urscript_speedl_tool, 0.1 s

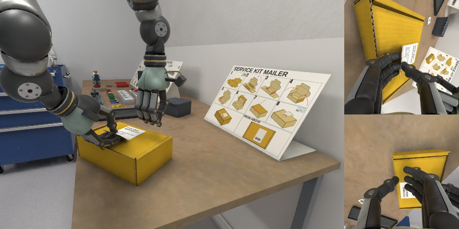R -44 178 514, 0 100 0, -53 0 -85, 10, tips 0 -15 145, 23 13 147, 0 13 146, -23 13 146. L -163 211 482, 40 68 62, 36 -74 57, 0, tips 0 6 143, 23 -11 147, 0 -7 143, -23 -12 147. Base. Camera 310, 1 31 95, 100 -3 0

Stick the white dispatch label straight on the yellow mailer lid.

speedl(in_tool([-0.184, 0.003, 0.031, 0.00, 0.00, 0.00]), a=5) # right
rq_move(234) # right
set_thumb([0.000, 0.000, 0.000]) # right
set_index([0.000, 0.000, 0.000]) # right
set_middle([0.000, 0.000, 0.000]) # right
set_ring([0.000, 0.000, 0.000]) # right
speedl(in_tool([0.000, 0.000, 0.000, 0.00, 0.00, 0.00]), a=5) # left
rq_move(255) # left
set_thumb([0.000, 0.000, 0.000]) # left
set_index([0.000, 0.000, 0.000]) # left
set_middle([0.000, 0.000, 0.000]) # left
set_ring([0.000, 0.000, 0.000]) # left
set_base([0.000, 0.000, 0.00])
